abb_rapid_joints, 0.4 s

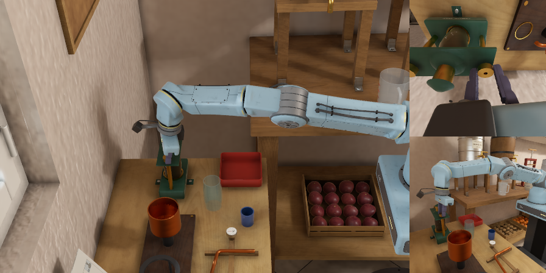R joints -3 75 -36 29 14 87 126, 813 -53 169, 17 2 -99, -24 97 -2, 26. Torso joints 583. Camera 545 1181 1224, 10 -78 -62, -100 -7 -6
MoveAbsJ [-3.1,74.5,-36.4,28.9,13.6,86.8,126.0], vmax, fine, tool0;
g_MoveTo 26.1;
Set_torso [583.2];

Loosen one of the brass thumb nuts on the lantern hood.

MoveAbsJ [-2.6,73.6,-33.3,30.1,14.4,83.3,90.4], vmax, fine, tool0;
g_MoveTo 17.3;
Set_torso [582.3];
